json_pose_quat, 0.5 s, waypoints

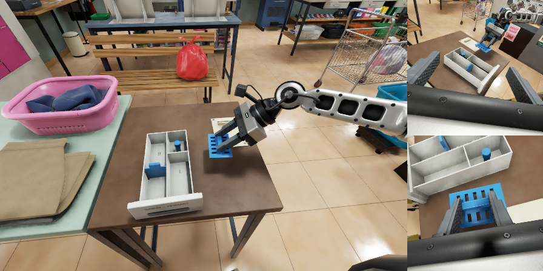R 436 -149 895, 15 70 -69, 98 -21 0, 43. L 323 254 1082, 43 -87 -24, -89 -45 0, 110. Base. Head -14 45. Camera 119 -20 1255, 69 -17 -71, -24 -97 0
{"right": {"position": [0.436, -0.149, 0.895], "rotation": [0.247, -0.717, -0.577, -0.304], "gripper": 0.043}, "left": {"position": [0.323, 0.254, 1.082], "rotation": [0.323, 0.670, -0.415, 0.523], "gripper": 0.110}, "base": [0.000, 0.000, 0.000], "head": [-0.243, 0.787]}

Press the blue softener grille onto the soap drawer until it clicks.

{"right": {"position": [0.492, -0.050, 0.895], "rotation": [0.261, -0.687, -0.613, -0.292], "gripper": 0.033}}
